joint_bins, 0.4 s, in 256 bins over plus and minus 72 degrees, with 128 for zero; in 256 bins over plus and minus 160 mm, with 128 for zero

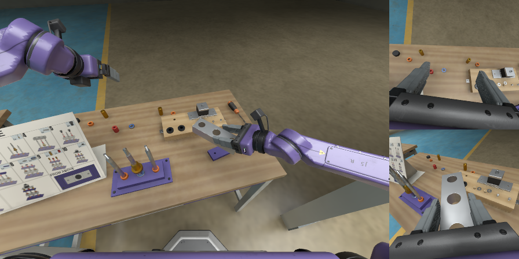R joints 112 77 61 139 60 21 19, 456 -97 220, 54 73 -43, 81 -59 1, 56. L joints 161 59 38 111 71 70 31, 574 310 371, 71 5 -71, 7 -100 0, 94. Torso joints 684. Base. Head 0 50. Camera 128 0 635, 64 0 -77, 0 -100 0

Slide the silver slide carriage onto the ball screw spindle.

127 98 141 115 171 125 99 124 128 128 128 128 128 128 128 255 128 128 128 128 128 128
